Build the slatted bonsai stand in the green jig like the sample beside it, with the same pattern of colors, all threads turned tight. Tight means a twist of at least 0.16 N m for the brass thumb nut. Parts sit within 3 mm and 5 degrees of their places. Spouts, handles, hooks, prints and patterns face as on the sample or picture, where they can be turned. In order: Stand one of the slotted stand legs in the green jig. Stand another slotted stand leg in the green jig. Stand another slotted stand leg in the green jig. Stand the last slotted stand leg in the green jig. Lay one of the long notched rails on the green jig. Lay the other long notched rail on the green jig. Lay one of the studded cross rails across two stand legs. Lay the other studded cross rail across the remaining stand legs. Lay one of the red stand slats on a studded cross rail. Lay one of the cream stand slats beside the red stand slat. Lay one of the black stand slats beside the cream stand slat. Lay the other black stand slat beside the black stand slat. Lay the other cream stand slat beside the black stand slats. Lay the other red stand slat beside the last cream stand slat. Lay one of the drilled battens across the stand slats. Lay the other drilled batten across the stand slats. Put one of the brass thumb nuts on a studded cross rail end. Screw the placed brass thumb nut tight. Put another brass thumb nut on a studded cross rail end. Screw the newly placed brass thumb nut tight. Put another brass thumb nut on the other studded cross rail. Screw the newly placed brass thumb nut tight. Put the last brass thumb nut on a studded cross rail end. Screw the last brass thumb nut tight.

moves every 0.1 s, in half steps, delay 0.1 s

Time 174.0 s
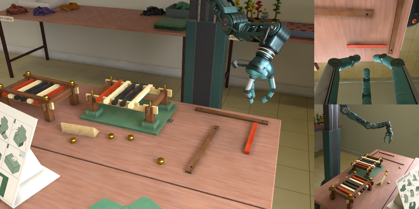C528 R588631519500600500581500559038t500473653i524514653m477513652e577578590

R500538500e499538498
R498538501e500538500
R498536501e500536500
R500532500e499534498
R500534500e501536497
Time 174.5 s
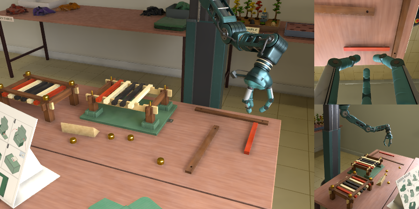C528 R588642519500600500581500559038t500473653i524514653m477513652e577590590

R500536500e501538497
R500538500e500538500
R500536500e500536500
R500536500e500536500
R500538500e500538500
